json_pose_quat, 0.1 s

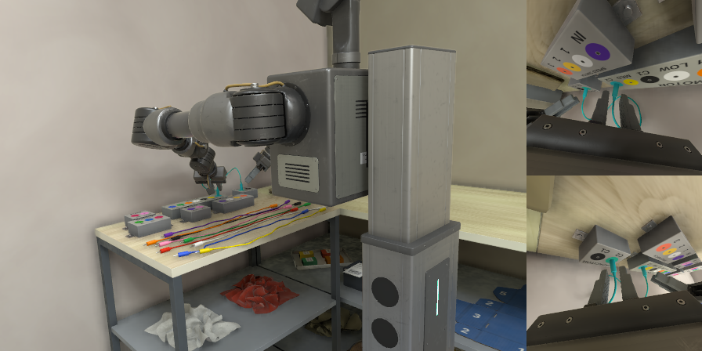R 712 -223 81, 43 55 -71, -79 61 0, 19. L 705 -59 78, 52 -57 -64, 74 67 0, 19. Base. Camera -517 761 380, 74 -64 -18, -66 -75 -5
{"right": {"position": [0.712, -0.223, 0.081], "rotation": [0.339, -0.409, 0.831, 0.165], "gripper": 0.019}, "left": {"position": [0.705, -0.059, 0.078], "rotation": [0.390, 0.368, 0.826, -0.173], "gripper": 0.019}, "base": [0.000, 0.000, 0.000]}

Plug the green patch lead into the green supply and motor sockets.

{"right": {"position": [0.682, -0.240, 0.118], "rotation": [0.321, -0.422, 0.832, 0.164]}, "left": {"position": [0.672, -0.040, 0.114], "rotation": [0.369, 0.387, 0.828, -0.170]}}
